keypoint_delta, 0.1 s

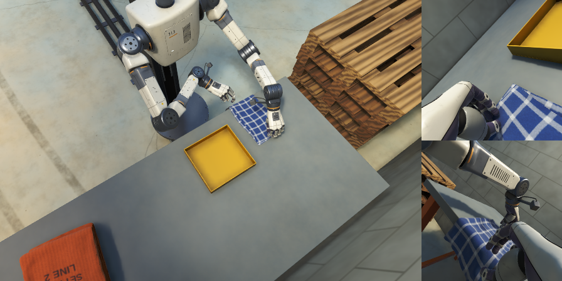R 120 1186 770, 46 86 -22, 78 -51 -37, 30, tips 15 24 124, 23 69 125, 6 70 125, -10 40 66, -22 40 59. L 323 1189 572, 2 99 -10, -21 10 97, 6, tips 15 -36 124, 21 -57 126, 4 -58 125, -13 -58 122, -28 -60 109. Base. Camera 2006, 2 91 40, 100 -2 0

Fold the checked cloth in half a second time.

R502501497t500499500i500500500m500500500r500500499l500500500 L505502492500500505502500496t500500500i500499500m500500500r500500500l500500500
